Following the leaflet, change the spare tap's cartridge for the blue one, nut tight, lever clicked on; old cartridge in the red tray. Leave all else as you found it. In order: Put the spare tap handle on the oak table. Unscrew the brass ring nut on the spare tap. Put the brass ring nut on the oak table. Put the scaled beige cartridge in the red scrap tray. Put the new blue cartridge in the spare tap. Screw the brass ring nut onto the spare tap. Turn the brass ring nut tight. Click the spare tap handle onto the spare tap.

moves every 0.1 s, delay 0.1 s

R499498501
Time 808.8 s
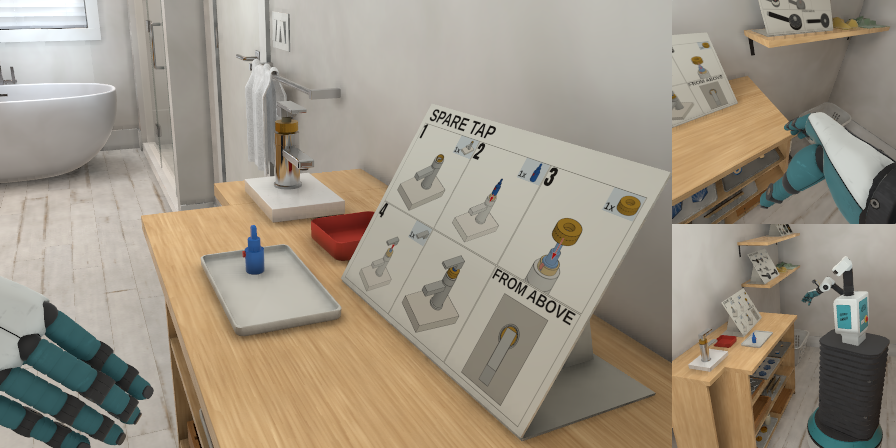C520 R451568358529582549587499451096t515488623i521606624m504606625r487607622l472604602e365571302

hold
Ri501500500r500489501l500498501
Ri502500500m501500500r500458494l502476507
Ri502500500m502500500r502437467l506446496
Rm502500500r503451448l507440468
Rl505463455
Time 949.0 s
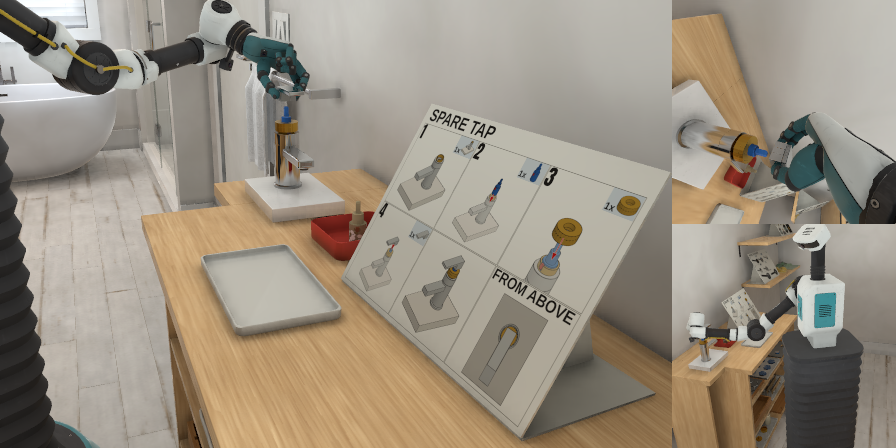C520 R475554594525563427595500532026t515526624i523567625m506567625r490543555l478542550e383539569

hold
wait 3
R498498499499500500500
R497497498
hold
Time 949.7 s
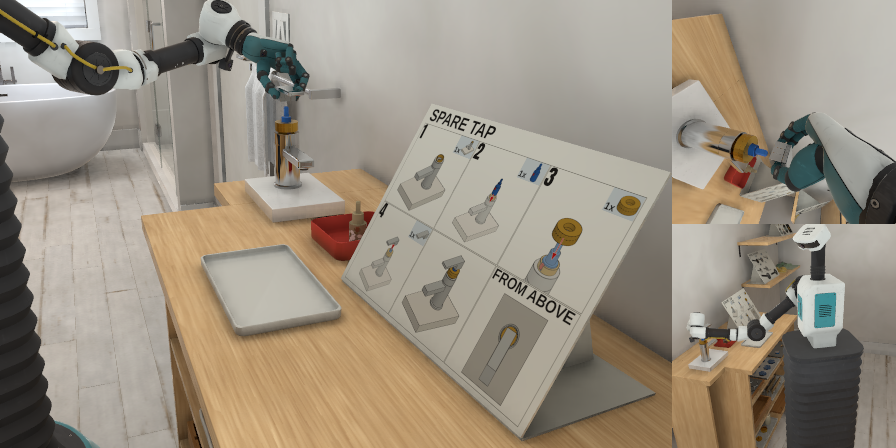C520 R475555594525563426595500533026t515526624i523567625m506567625r490543555l478542550e383539569

hold
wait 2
R498500499501499500500
R498502499503498501500
R498504499
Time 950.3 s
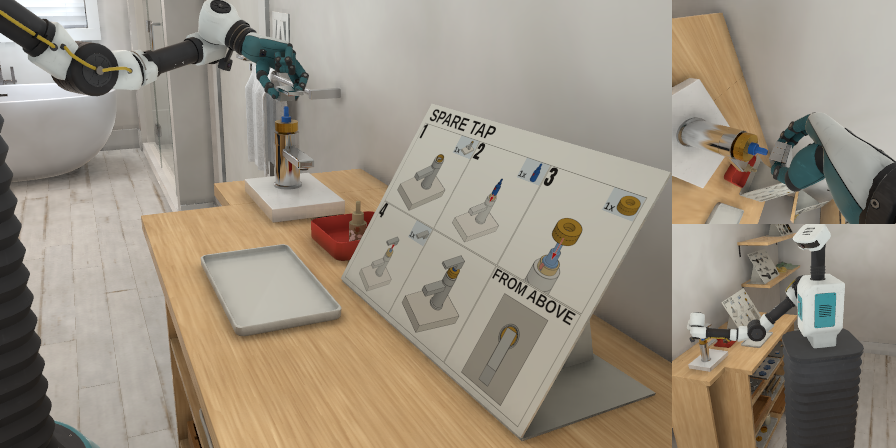C520 R475555593526563427594500533026t515526624i523567625m506567625r490543555l478542550e383539569

R498503499
R498504500
R498504500
R499504500
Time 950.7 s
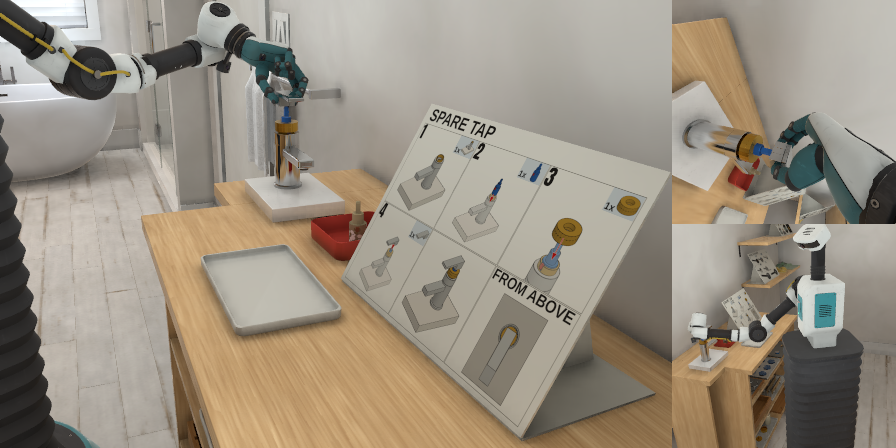C520 R475557593526565428594500534026t515526624i523567625m506567625r490543555l478542550e382541567

R499504500
R498504500
R498504500
R498504500
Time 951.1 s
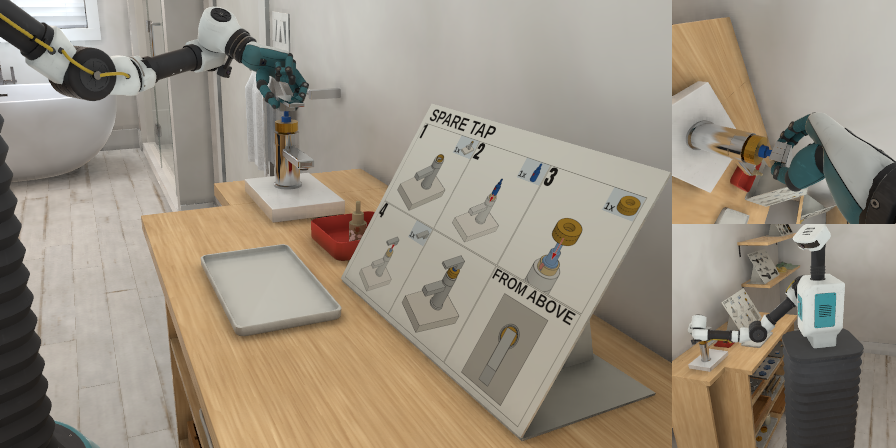C520 R475559593526565428594500534026t515526624i523567625m506567625r490543555l478542550e382541567

R498504500
R498502500
hold
hold
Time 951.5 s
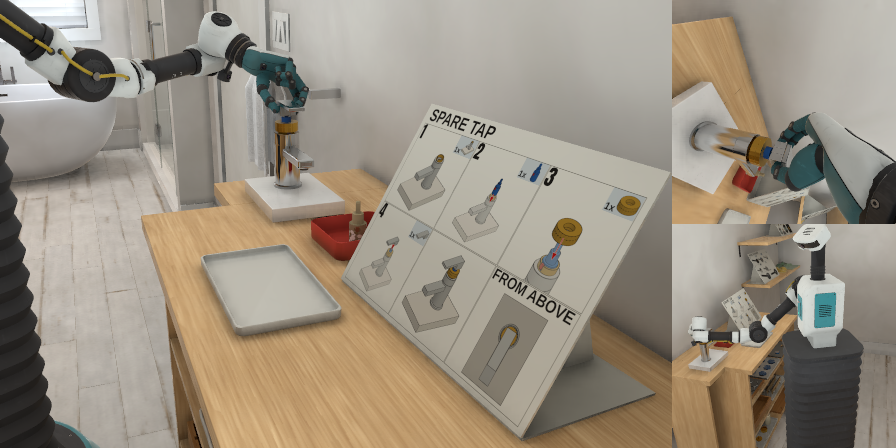C520 R475562593526565428594500534026t515526624i523567625m506567625r490543555l478542550e382541567

hold
R498499500
R498501500
R498503500
R498505500
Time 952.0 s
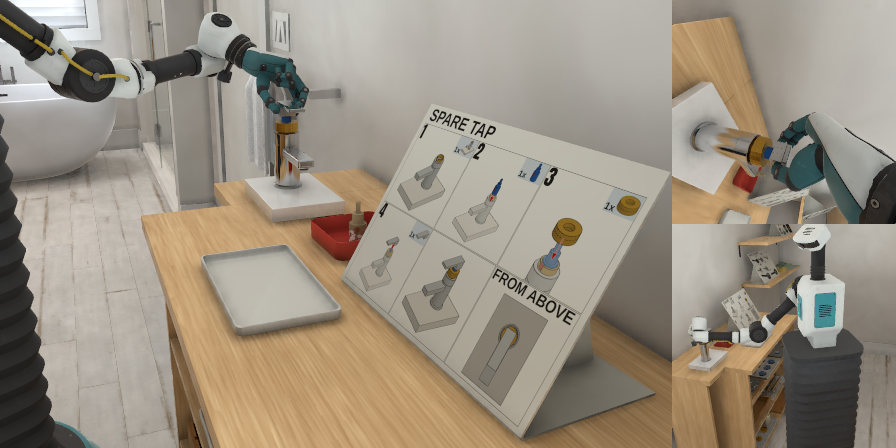C520 R475562593526565428594500534026t515526624i523567625m506567625r490543555l478542550e382542567

R498507500
R498509499
R498511499
R498513499
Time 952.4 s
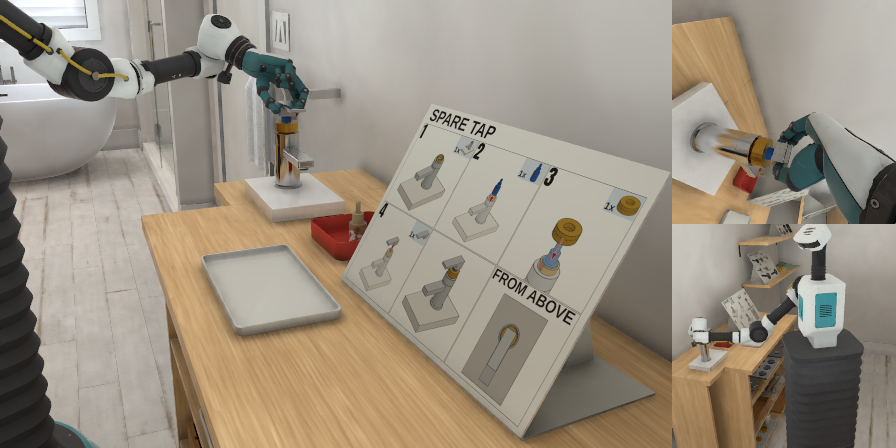C520 R475562593526565428594499534026t513526624i523567625m505567625r490543555l478542550e382541567

R497515499
R500499501500500500500
hold
hold
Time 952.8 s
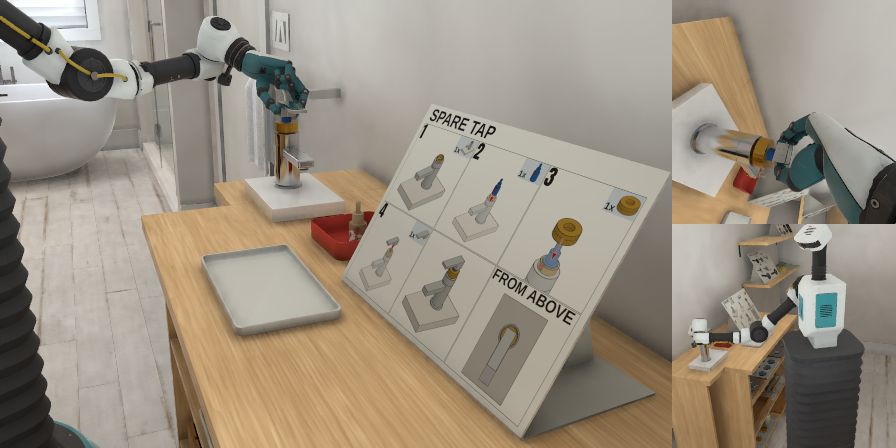C520 R475563593527565429594498534026t510527623i523567625m505568625r490543555l478542550e382541567

hold
R499500500
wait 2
R499499500t505533488i499485495m500486495
R499497500
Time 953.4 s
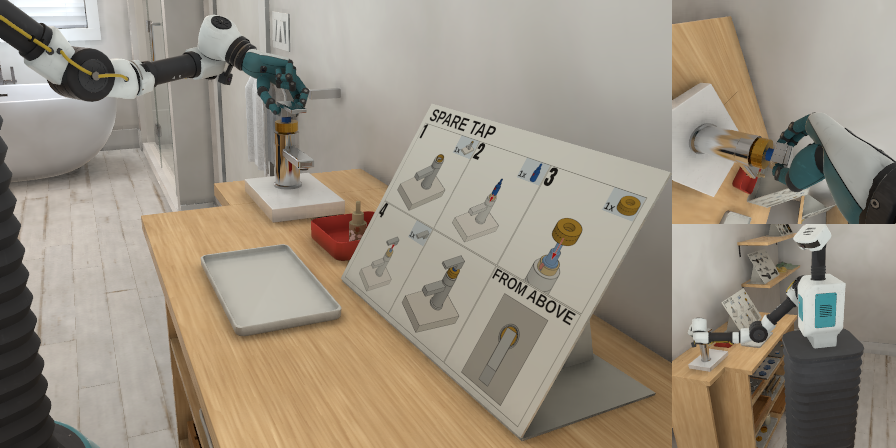C520 R475563593527565429594498534026t512525624i523566625m506567625r490543555l478542550e382541567

R499496500
R499494501
hold
Rt503533487
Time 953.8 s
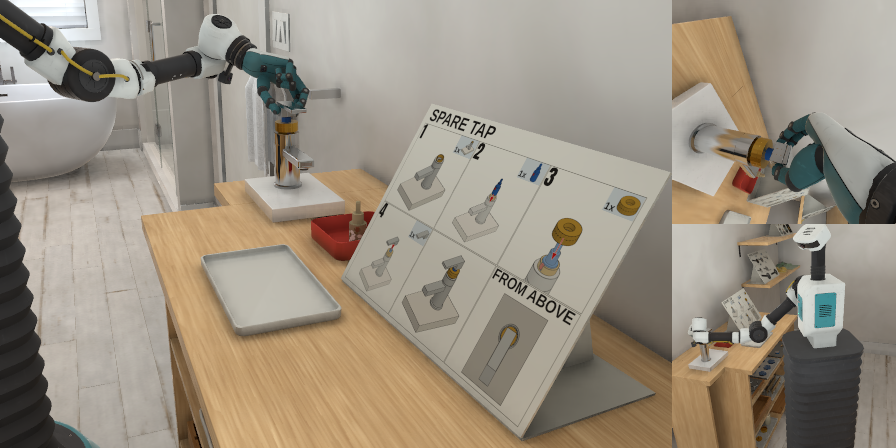C520 R475562593526565428594499534026t513525624i524566625m506567625r490543555l478542550e382541567

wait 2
R499496500
R498497500t501526492i498488497m500489496
Rt500509498i499496499m500496499
Rt500499500i500501500m500501500
Rt500497500i500503500m499503500
Rt500495500i500505500m500505500
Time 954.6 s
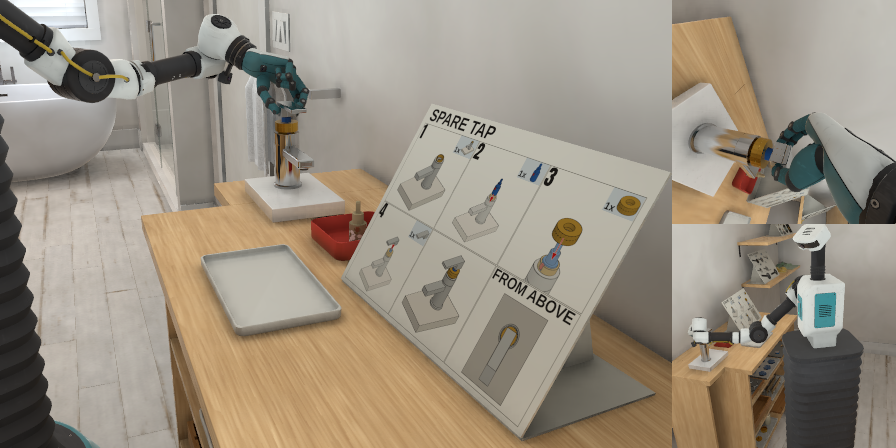C520 R475562593527565429594499534028t513524624i524567626m507568625r490543555l478542550e381542567

Rt501494500i500507500m500507500r500498504l501498504
Rt501496500i500505500m500504500r500499503l500499503
Rt501499500i500502500r500498506l501498505
R498498501t501496500i500505500m500505500l500499503
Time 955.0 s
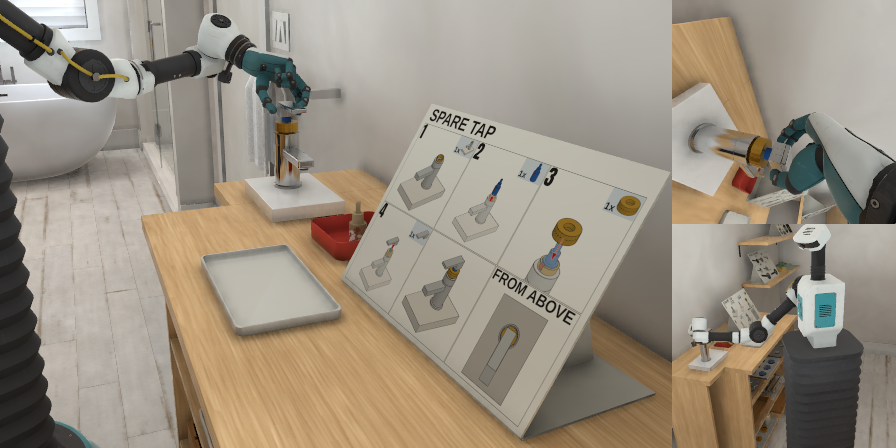C520 R475562593527565429594499534041t514518624i524574626m506574625r490542558l478540553e382542567

R496492507t501486500i500515500m500515500
R493484514r500500502l500500502
R491472520r500500502
R489463523r500500502l501500502
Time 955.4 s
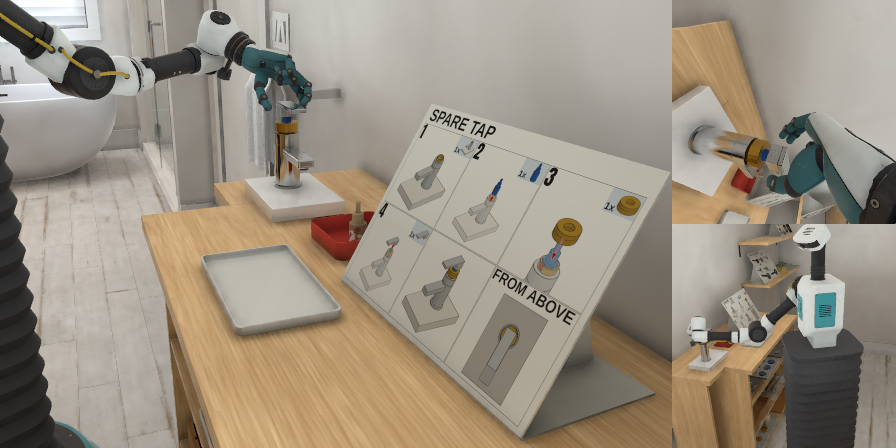C520 R474560595527565429594499534060t515510624i524585626m506584626r490540562l478539556e381540569

R490457522r500500502
R491456519r500500502l500500502
R493462514l500500501
R494471510
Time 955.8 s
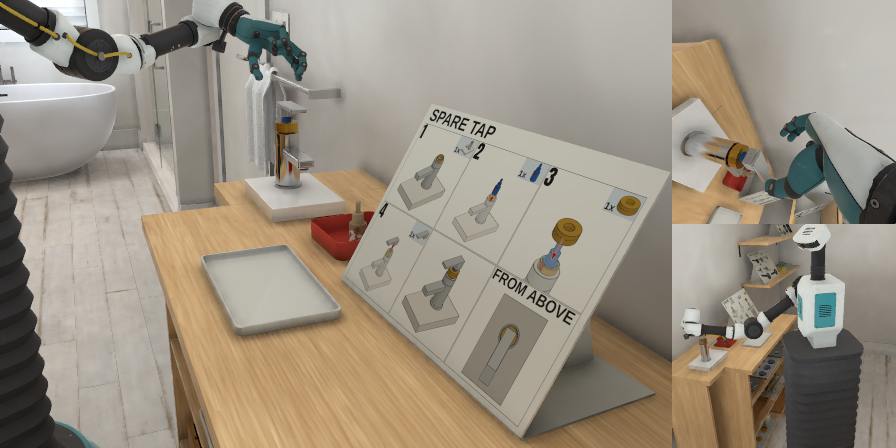C520 R471544605527565429594499534070t515504624i524589626m506589625r490540565l479539559e381532577

R496483505
hold
hold
hold
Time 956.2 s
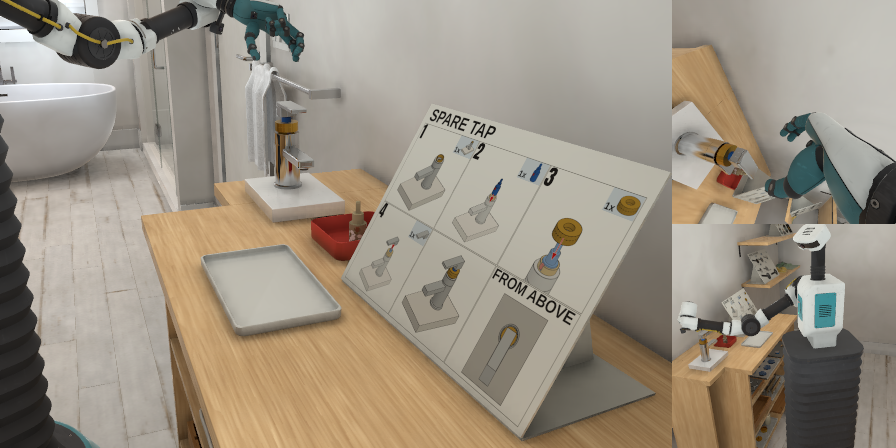C520 R470537607527565429594499534070t515504624i524589626m506589625r490541566l478539559e382528579

hold
hold
hold
hold
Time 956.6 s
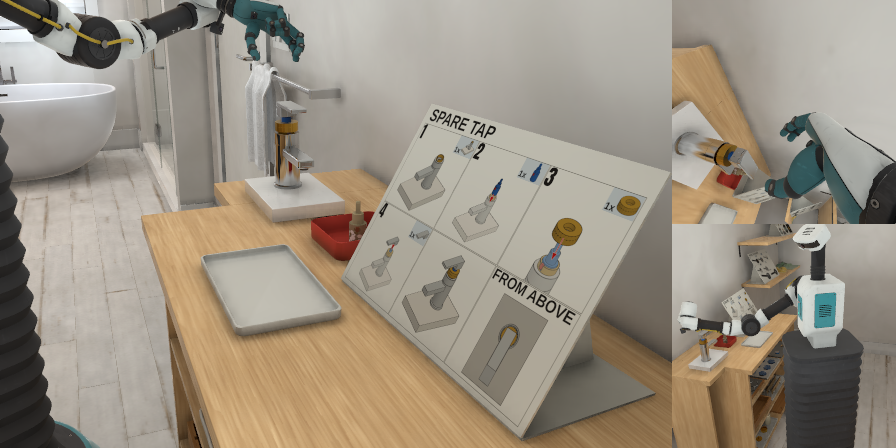C520 R470537607527565429594499534070t515504624i524589626m506589625r490541566l478539559e382528579

hold
hold
hold
hold
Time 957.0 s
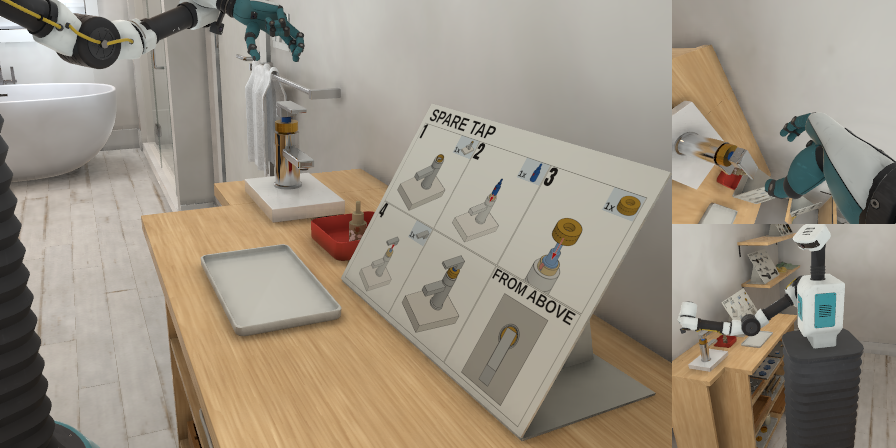C520 R470537607527565429594499534070t515504624i524589626m506589625r490541566l478539559e382528579

done
